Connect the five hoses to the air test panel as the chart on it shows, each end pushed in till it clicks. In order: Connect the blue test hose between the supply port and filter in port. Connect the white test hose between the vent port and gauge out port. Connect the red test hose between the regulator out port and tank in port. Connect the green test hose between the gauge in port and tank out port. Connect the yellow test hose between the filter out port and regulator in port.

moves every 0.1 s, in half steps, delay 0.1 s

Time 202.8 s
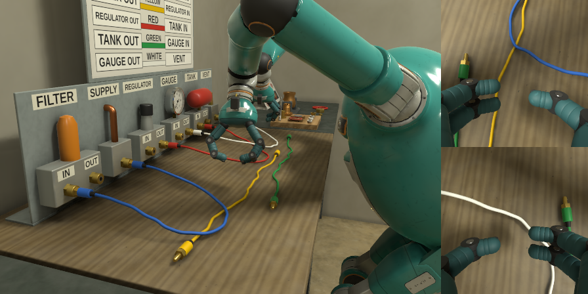C516 R546560576511588547597500477030t500476630i512523631m488523631e585478600 L514560444489587452403501522030t500524630i512477631m488477631e527481402

B454496500
B455497500
B465498500
B482499500
hold
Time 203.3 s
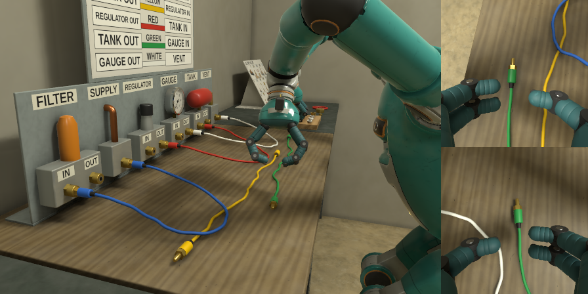C516 R567559570510588547597501477030t500476630i512523631m488523631e603478595 L535559438488587452403499522030t500524630i512477631m488477631e545481398

hold
hold
hold
hold
hold
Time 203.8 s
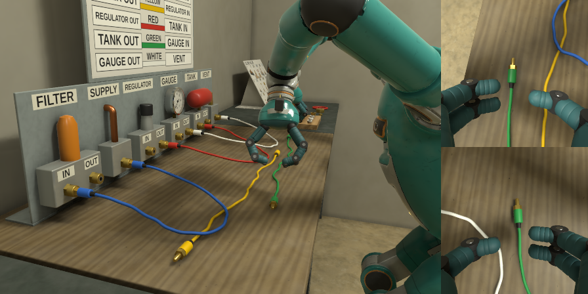C516 R566560571511588547597500477030t500476630i512523631m488523631e604478595 L534559439489587452403500522030t500524630i512477631m488477631e546481397

hold
hold
R501502501 L501502499
R504510507494500503500 L500510494507500499500
R506520516489500502500 L498518489513500496500
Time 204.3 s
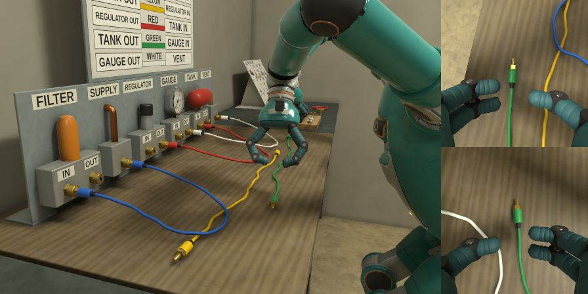C516 R566560571511588547597501477030t500476630i512523631m488523631e604478595 L534560439489587453403500523030t500524630i512477631m488477631e546481397

R509526522484498504500 L499526484516500496500
R510530526480498505500 L499532482520500495500
R512536527477498505500 L500534479523500495500
R512538527477498505500 L498536477523502495500
R510538523481500503500 L498538480520502495500
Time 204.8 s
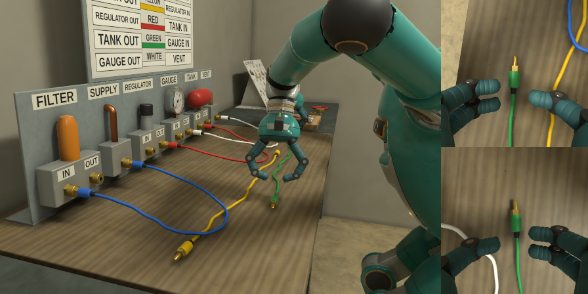C516 R569570578506596528598500478030t500476630i512523631m488523631e617486607 L534569434493596472403500523030t500524630i512477631m488477631e553490381

R508536517487500504500 L499538487514500495500
R504536510 L499536493
R501534504 L499532496
R500526500 L500526500501500501500
R499518499 L500520500
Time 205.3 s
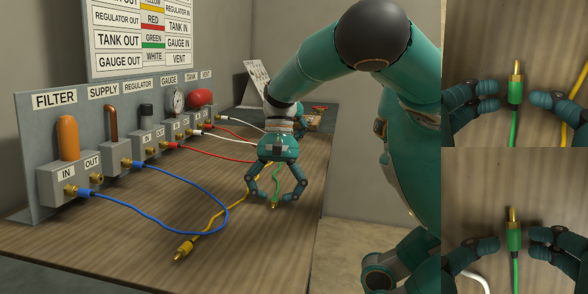C516 R570579580505597522598500478030t500476630i512523631m488523631e619490610 L534578432495597478403501523030t500524630i512477631m488477631e554493377

Re494498497
R500506500
L499504501m500499502
Rm500502503
Rt500505500i500496500m500498503 Lt500496500i500505500m500502502
Ri500495500m500497502 Lt500495500m500503502
Rt500505500i500495500 Li500505500m500503502
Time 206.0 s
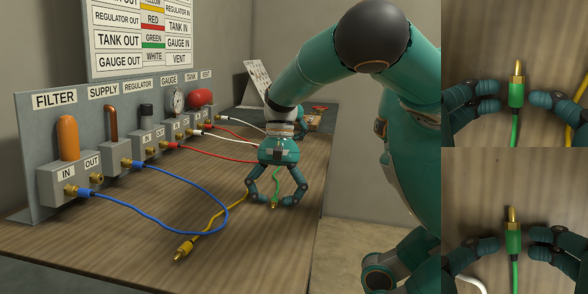C516 R570580580505597522598500478027t500478630i512522631m488521629e618490610 L534579432495598479403500523027t500523630i512479631m488479629e554494377

Rt500503500i500495500m500497502 L497504500t500496500i500505500m500503502
R499504501500500500500t500503500i500495500m500497502 Li500505500m500503502
Ri500495500m500497502 Lt500497500i500505500m500503502
Rt500503500i500495500m500497502 Lt500497500i500505500m500503502
Rt500503500i500495500m500497502 Lt500497500i500505500m500503502
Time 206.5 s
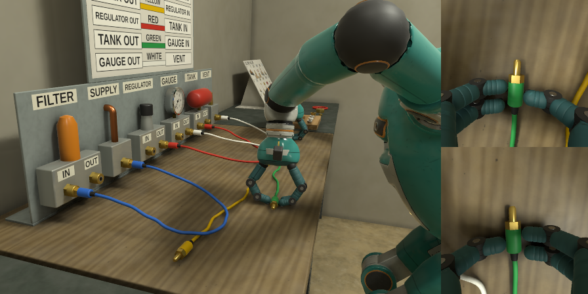C516 R570580580505597522598500479017t500482630i512515631m488517629e618490610 L534579432495598479403500523017t500518630i512485631m488482629e554494377

Rt500499500i500500499m500497502 Lt500501500i500500499m500503502
Ri500501499m500497501 Lm500503501
Rt500498499m500496501 Lm500504501
hold
Rm500497501 Lm500500502
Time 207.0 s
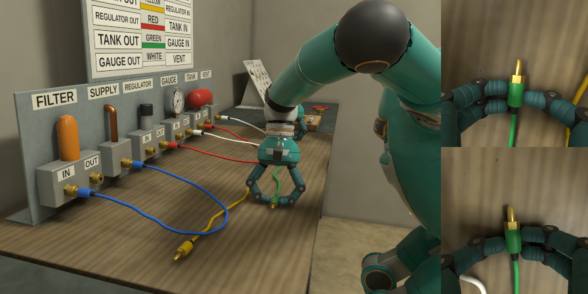C516 R570580580505597522598500479015t500482630i512514630m488513629e618490610 L534579432495598479403500523015t500518630i512486630m488486629e554494377

Rt500505498i500497499m500499500 Lt500491495i500506497m500504499
Rt500514493i500491496m500493497 Lt500482489i500513493m500510495
Rt500521487i500485491m500487493 Lt500478484i500517489m500515491
R497500500t500520486i500484490m500484491 L497500500t500481487i500516490m500516491
R499486499t500519488i500483490m500483491 L499486501t500481488i500518490
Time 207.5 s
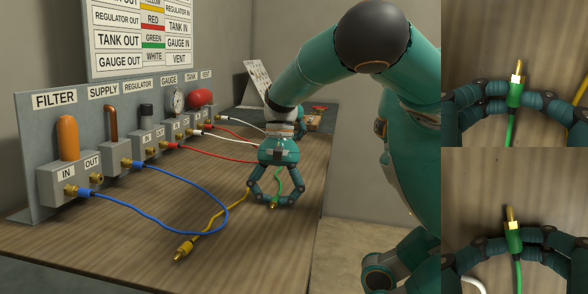C516 R570580580505597522598500479009t500486628i512513629m488512628e618490610 L534580432495598479403500523009t500514628i512487629m488488628e554494377

R499466496t500518489i500483491m500484492 L500466506t500483489i500517491m500515492
R499444493t500515491i500486493m500487494 L502446509t500486492i500514493m500512494e510480499
R502430490504502499500i500487493m500488494 L502432509496502501500t500487492i500513493m500511494
R508422488516508496500i500487493 L502424509484506504500
R509418486527512491500 L502420509473510506500
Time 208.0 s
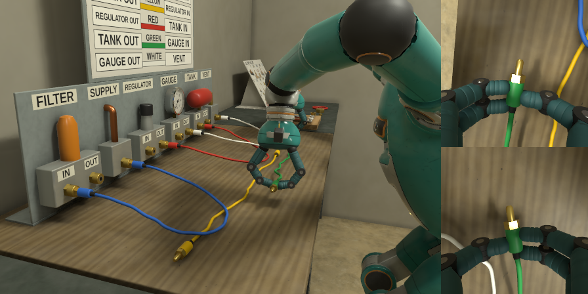C516 R570567578506597525597500477009t500486628i512513630m488512630e620484608 L534567433494597476403500524009t500514628i512488630m488488629e555489379

R503416486532514490500t500516490i500486493m500487493 L498418515467510508500t500486492m500512494e476450563
R496420487530510491500t500518488i500484491m500485491e459466459 L495420524470512509500e480446567
R485440492517494498500m500485492 L484438533484520506500
R473464497500478506500 L476462541500528503500t500487492
R462476503491470511500t500515491i500486493m500487494 L467476552510534502500
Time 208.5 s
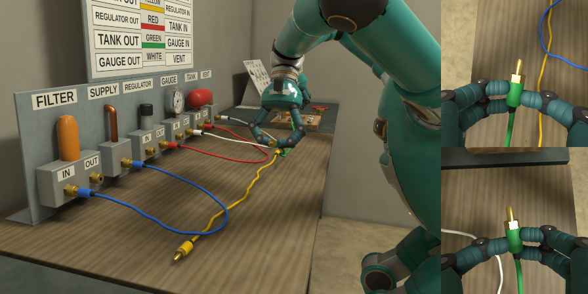C516 R570548576512589545596501472008t500487628i512513630m488512630e614477601 L532548438483589457407499536009t500514628i512488630m488488629e551479391

R453480505490466512500 L461480561513534502500
R449482506491464511500m500487493 L458482563513534502500e485506519
R447482505490466509500 L458484563513534502500
R447484505488466511500 L458484563514534501500
R450486505490466512500e515520519 L459482565514536501500
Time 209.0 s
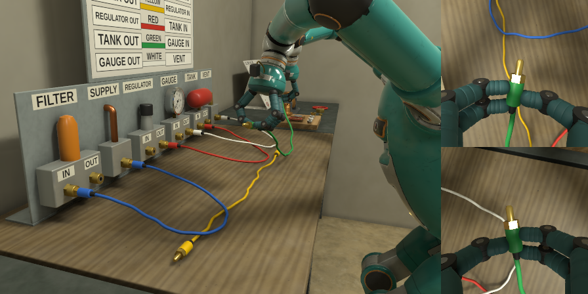C516 R555541576488593535599511506009t500486629i512512630m488511630e619479605 L520542457469592476425492566009t500514628i512488630m488488629e547479397

R452490504490466512500e512524519 L460486563513536502500
R452494504490466512500 L462490562513534502500
R453500502490466512500 L465496562513534502500
R456502502490466512500 L469500564514534501500
R457506501490466512500 L472508564514534501500
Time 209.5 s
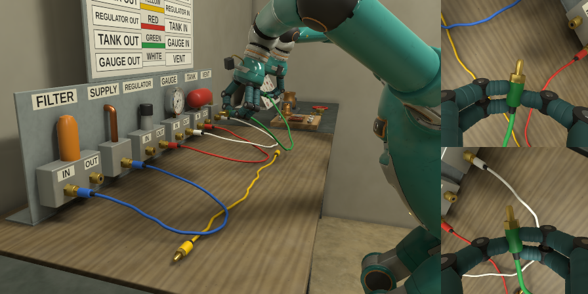C516 R542540577470593520592522533009t500486629i512512630m488511630e621484608 L511539473464593496448484584009t500514628i512488630m488488629e545480402

R459512500490466512500 L473512565513534502500t500487493m500512493
R460516498490466512500 L476518565513534502500t500485492i500514492m500514492
R462518500490466512500 L482522566514534501500t500487493i500513493m500512492e485516522
R463522498490466512500 L483526564514534501500t500485491i500514491m500514491e485518522
R465526497490466512500 L483528564513536502500t500486492i500514492m500513492e482524525
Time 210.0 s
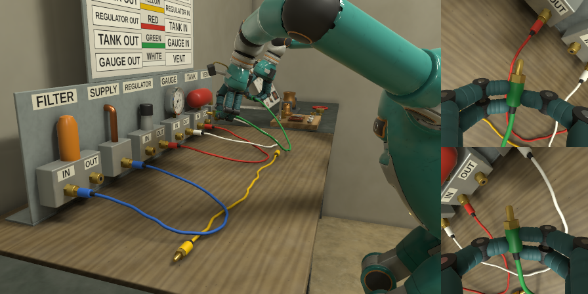C516 R530543576456590497571537559009t500486629i512512630m488511630e622491612 L503543494467592521481471594009t500514629i512488630m488488629e539485409

R465528497488466511500 L482528566513536502500
R466528499488464511500 L483526564514534501500t500484491i500515491m500515491
R469528499490464512500 L482528557514534501500t500487493i500513493m500512492
R469530499490468512500 L479528551513532502500
R462538500493474510500 L474538548508524500500
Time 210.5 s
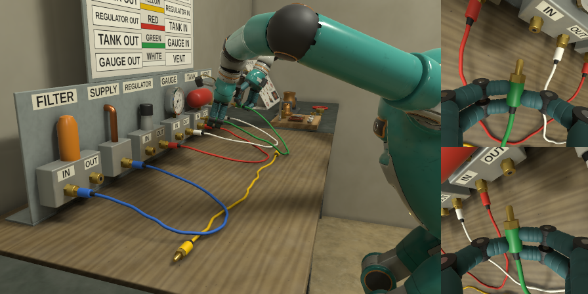C516 R521550575452584474547550573009t500486629i512512630m488511630e620497613 L499550510475588540509461592009t500514629i512488630m488488629e535492415

R456550505495482507500e459530491 L468548545506516500500
R454556509 L463554534
R458554511500498500500 L464552520503502500500
R468542510 L470542511
R477530507 L479530506
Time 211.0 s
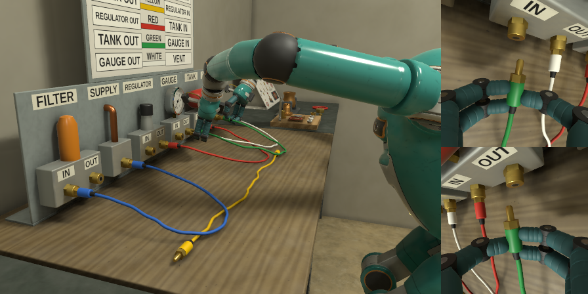C516 R508564576453580463534555576009t500486629i512512630m488511630e608507610 L489564521481586547522457588009t500514629i512488630m488488629e530505425

R488516505 L490514504
Lt500488494
L500500500
hold
R500500500 L499500501499500499500
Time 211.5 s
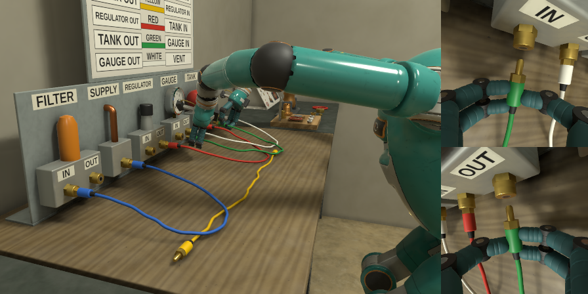C516 R506567577452580464534555576009t500486629i512512630m488511630e607508610 L487567522481586547522457587009t500514629i512488630m488488629e530507426

R496498501498496491500 L496500504496500493500
R493494501494494484500 L493498507493500487500
R492496500495496488500 L490500507496500490500
R492498500 L491500505
R493498501 L491500502
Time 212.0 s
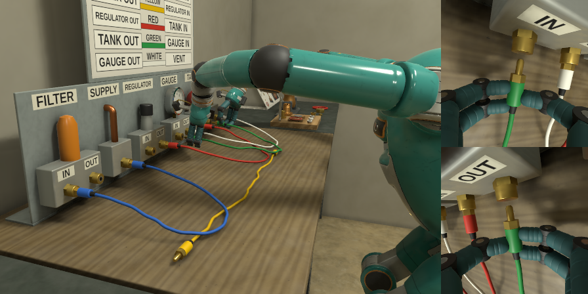C516 R505567577459582460536555576009t500486629i512512630m488511630e603509607 L486567523487588545519458589009t500514629i512488630m488488629e529508431

R491500502500500500500 L491500502
R490502504 L490500504
R490500504 L490500504
R494498503 L493500501
Rt500517489i500485492m500486492 Lt500486493i500514492m500514491
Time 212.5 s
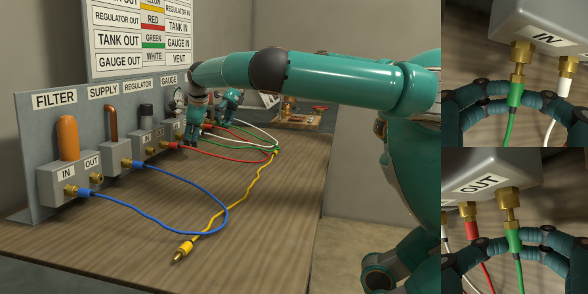C516 R503567578460582460536554576009t500486629i512512630m488511630e600510606 L484566524487588545519458589009t500514629i512488630m488488629e529509433

R496500501t500519488i500484491m500484491 Lt500484491i500515490m500515489
Rt500520486i500482489m500483490 Lt500482489i500517489m500517488
R496500501500500500500t500521485i500481489m500482489 L496500501
R491498505500498497500 L489500502499502496500t500482489
R486498508499496496500 L484498504497502494500i500518488
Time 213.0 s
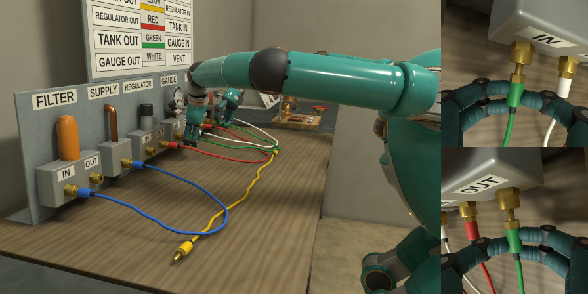C516 R503566578460582460536554576008t500487629i512513630m488512630e600510606 L483566524487588545519458589009t500514629i512488630m488488629e529509433

R481498509497496494500 L483500505497502494500
R478498509 L483500505499502496500
R480498508499500499500 L480498505500502497500
R477498510 L476500506
R474500510 L476502509
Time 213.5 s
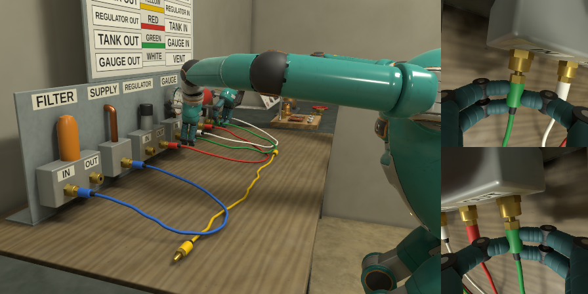C516 R501566578465584458537554576008t500487629i512513631m488512630e595512602 L482566524492590543519459589009t500514629i512488630m488488629e529511438

R473500512 L479502506t500480486i500517490m500515491
L479500506
hold
hold
R486498505 L486500502
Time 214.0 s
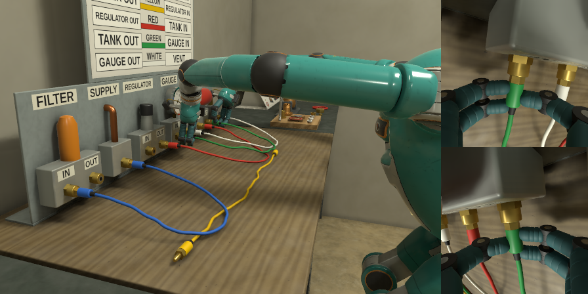C516 R500566579465583457537554576008t500487629i512513631m488512630e594513601 L481566525493590543519459589008t500513628i512488630m488488629e530512440

R493498504 L493500501
R499500501 L499502499
R503500500 L503502497
R504500499 L503502497
Rt500520486i500482489 Lm500516492
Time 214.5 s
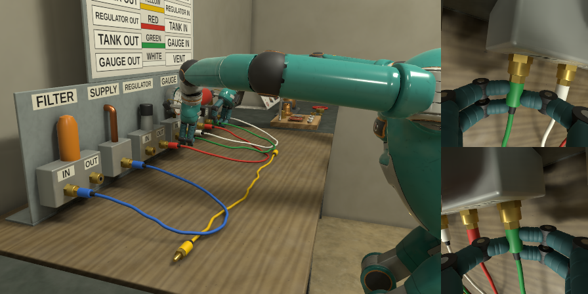C516 R500566579464583458537554576008t500487629i512512631m488512630e596512602 L481566524492589544519458589008t500513628i512488630m488488629e529511438

Rt500517489i500484492m500485492 Lm500516491
Rt500519487i500483490m500484491 Lt500480485i500518489m500517490
Rm500483490 Lt500480486m500517491
R503498500t500513491i500489493m500490493 L503500497t500486490i500512493m500511494e501490499
Rt500500497i500501498m500502498 Lt500499497i500499498m500499499e501490499
Rt500490501i500510500m500510500 L503498497t500509502i500490501m500490501
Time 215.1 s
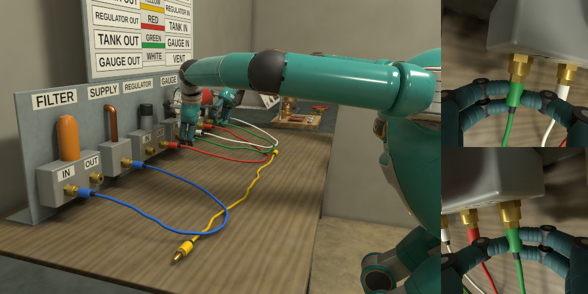C516 R500566579464583457537554576009t500486629i512513631m488512630e596512602 L481566524492590544519458589009t500514629i512488630m488488630e529509438

R506496500t500488502i500511500m500512500 L503498497t500511502i500489501m500488501
R504494502t500488503i500511501m500511501 L503496497t500512502i500488501m500489501
R503494503t500495500i500505500m500505500 L502494496t500506500i500495500m500495500
R514486503t500500499i500501500m500501500 L506486489t500501499i500499500m500499500
R530474503 L518474481
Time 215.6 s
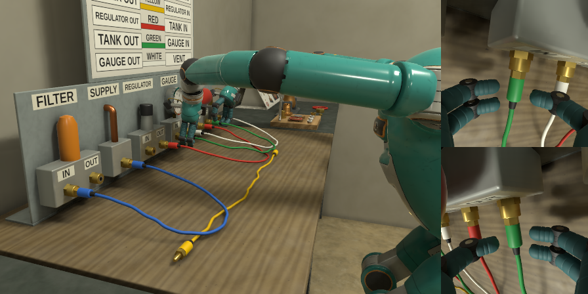C516 R501565579465583458537554576032t500474630i512524631m488524630e596511603 L482565523492590544519458589032t500526630i512476630m488476630e530509437

R543466499501504499500 L529468473499498501500
R549468491504512496500 L534466466497492500500
R553470478509522495500e551450521 L539470459493482501500
R559472467512528492500 L546472455489474502500
R567472460512532489500 L552474450487470501500
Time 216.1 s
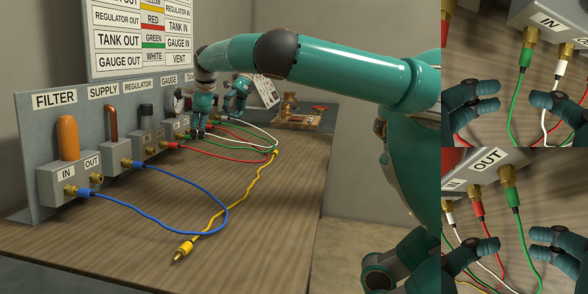C516 R516556576462587469550548572030t500476630i512523631m488523630e611499610 L492556513486592538508463593030t500524629i512477630m488477630e532498423

R567474458512534489500 L553474449487470501500
R560482459512532489500 L552478447487470501500
R553488463512532489500 L546486447487470501500
R540496469512534489500 L533494456486468502500
R525500474510534491500e482472481 L521500467486468502500e511474503
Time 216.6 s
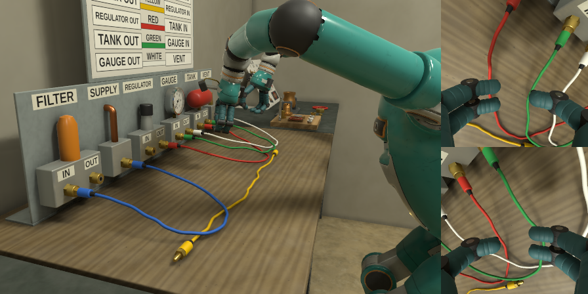C516 R532551566464593491574534558030t500476630i512523631m488523630e617490609 L505551498475595521481474595030t500524629i512477630m488477630e537488414

R519506477510534491500e474472475 L517504474487470501500e507478510
R519506480512532489500 L515508472487470501500e505484512
R518508478513532491500 L513510469487470504500
R518510478513534491500 L513510469487470504500
R519508477513534491500 L513508469487468501500
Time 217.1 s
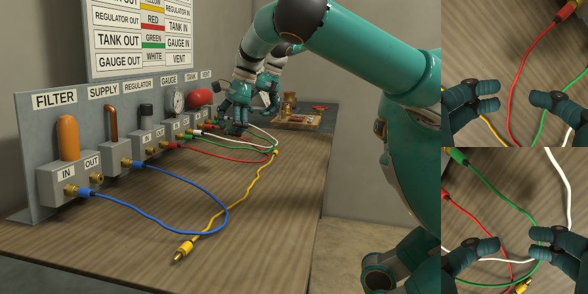C516 R537553561472595511590523537030t500476630i512523631m488523630e611485604 L508553490470595503457483589030t500524629i512477630m488477630e538484416

R521508478513532491500 L514510468487468501500
R519510480513532491500 L515510470486470502500
R518510478510534491500 L513510469486470502500
R518510478510534491500e462484456 L513510469489470502500
R518510478513532491500 L513510469489470502500
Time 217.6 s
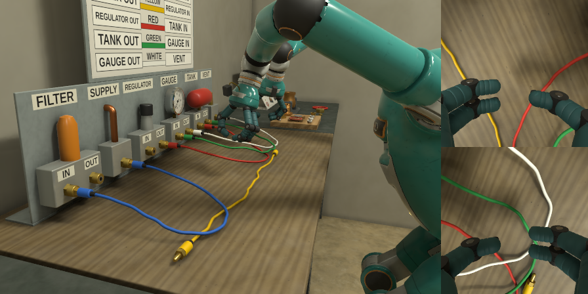C516 R543556556489595530599510506030t500476630i512523631m488523630e598480591 L512556480471594481431493572030t500524629i512477630m488477630e538482419

R518508478513532491500 L514510468486470502500
R519510480512532489500 L513510469486470502500
R518510481510532491500 L511508471489470502500
R516510479512532492500 L511508471489472502500e501496513
R515510481512528492500 L510508475490476501500
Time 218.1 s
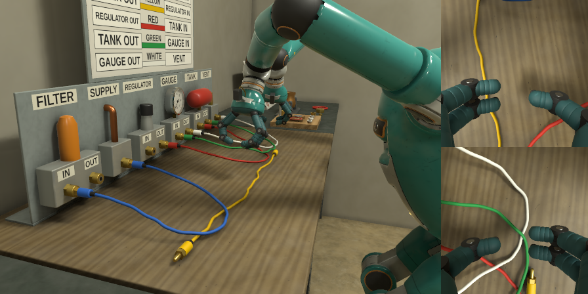C516 R549559550508590542597503476030t500476630i512523631m488523630e589479580 L516559471477590462413498550030t500524629i512477630m488477630e538482423

R512508486507522493500 L508506482493480501500
R510506491506516495500 L506506486493484501500
R507504493504512496500 L506504489494490500500
L502502493497494500500
hold
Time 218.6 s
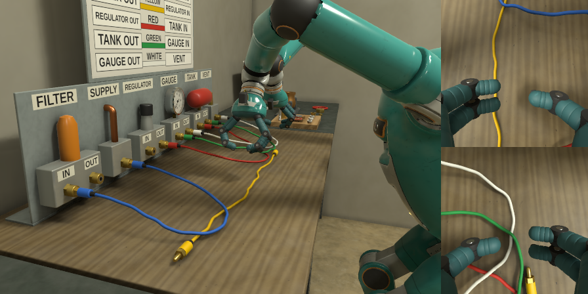C516 R552560548518587545593500462030t500476630i512523631m488523630e585481575 L517560467481587455408500538030t500524629i512477630m488477630e538482424

R500500500500500500500 L500500500
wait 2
B500502500
B500505500
B500509500
B500514500
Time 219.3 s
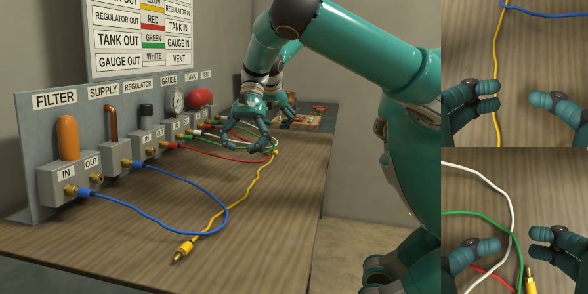C516 R551560547518587545593500462030t500476630i512523631m488523630e585481574 L517560467482587455407500538030t500524629i512477630m488477630e537482423

B500517500
B500520500
B500523500
B500527500
B500529500
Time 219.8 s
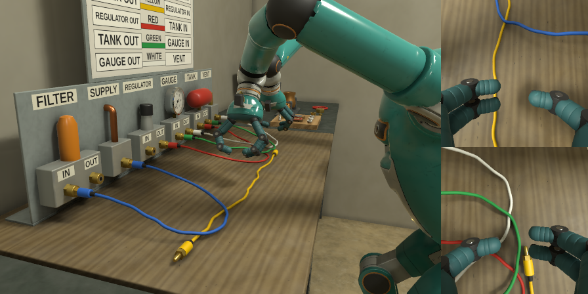C516 R548560536518587545593500462030t500476630i512523631m488523630e580481562 L513560456482587455407500538030t500524629i512477630m488477630e533482411

B500531499
B500533499
B499535500
B499536500
B500537500
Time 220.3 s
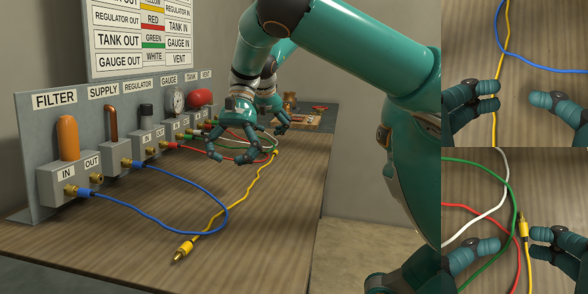C516 R543560521518587545593500462030t500476630i512523631m488523630e576481548 L508560441482587455407500538030t500524629i512477630m488477630e528482398

B500538500
B500538500
B500538500
B500537500
B499535499
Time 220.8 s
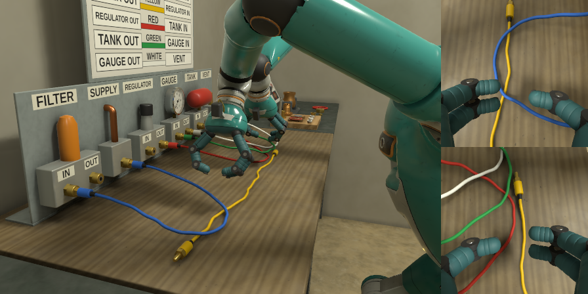C516 R536560501518587545593500462030t500476630i512523631m488523630e569481528 L501560421481587455407500538030t500524629i512477630m488477630e521482378

B499534499
B500532500
B500530500
B500528500
B500525500
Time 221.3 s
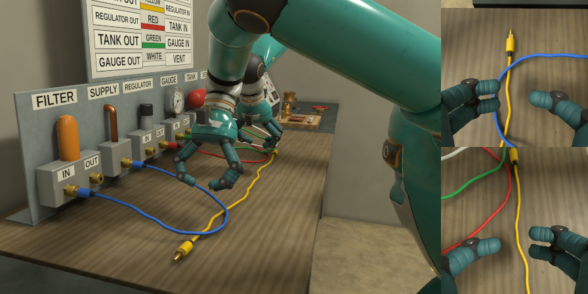C516 R529560482519587545592500462030t500476630i512523631m488523630e562481508 L495560402481587455407500538030t500524629i512477630m488477630e515482357

B500522500
B500518500
B500515500
B500511500
B500508500
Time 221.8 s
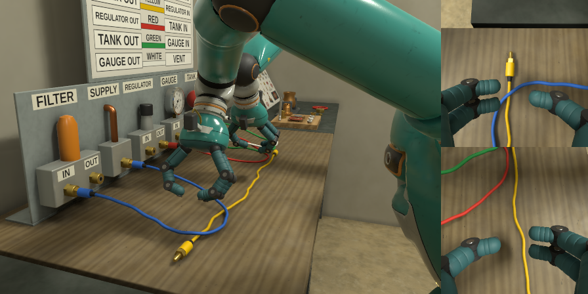C516 R526560472519587545592500462030t500476630i512523631m488523630e559481499 L492560392481587455407500538030t500524629i512477630m488477630e511482348

hold
hold
hold
L499508496507500496500
L498516489516500494500
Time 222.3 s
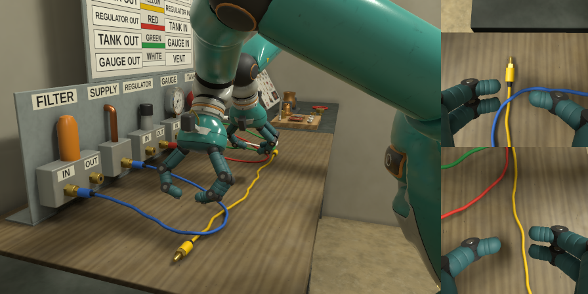C516 R526560471519587545592500462030t500476630i512523631m488523630e559481498 L491560391482588456408500538030t500524629i512477630m488477630e511483346

L499522484520500492500
L499526484523500490500
L498530483527500488500
L498532480530498489500
L498532480527498488500
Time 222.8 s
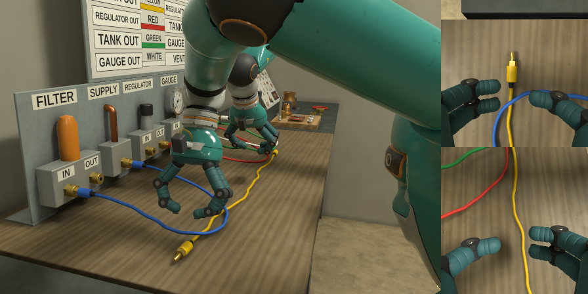C516 R526560471518587545592500462030t500476630i512523631m488523630e559481498 L491566388489596473408500538030t500524629i512477630m488477630e512487333

L499530484523500490500
L500534492516500494500
L499540496506500497500
L500536497
L500526500
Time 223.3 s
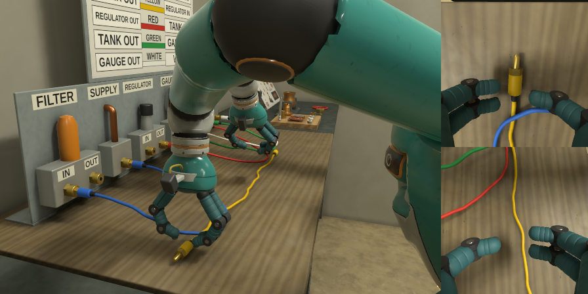C516 R526560471518587545592500462030t500476630i512523631m488523630e559481498 L491576384496599490407500537030t500524629i512477630m488477630e513493322

L500512500
hold
hold
L499504499
L499506496
Lm500500501
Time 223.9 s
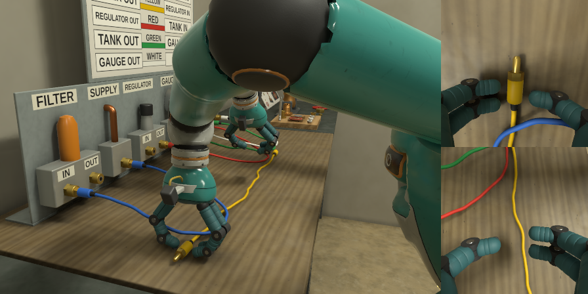C516 R526560471518587545592500462030t500476630i512523631m488523630e559481498 L491580384496599490407500538030t500524629i512477630m488477630e512495323

hold
L499504499
Lm500499502
Lt500496501i500504500m500503502
Lt500495500i500505500m500504501
hold
Lt500497500i500505500m500504501
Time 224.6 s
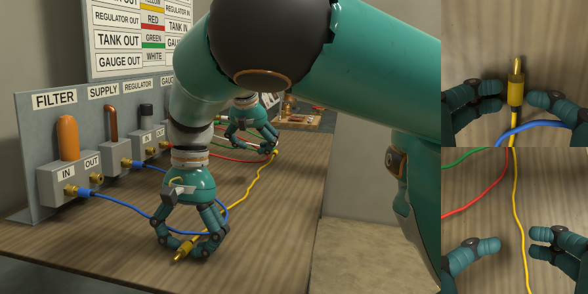C516 R526560471518587545592500462030t500476630i512523631m488523630e559481498 L491580384497599491407500538024t500521629i512480630m488480630e512495322

Lt500497500i500505500m500504501
Li500505500m500504501
Lt500497500i500505500m500504501
Lt500497500i500505500m500504501
Lt500502500i500499500m500504501
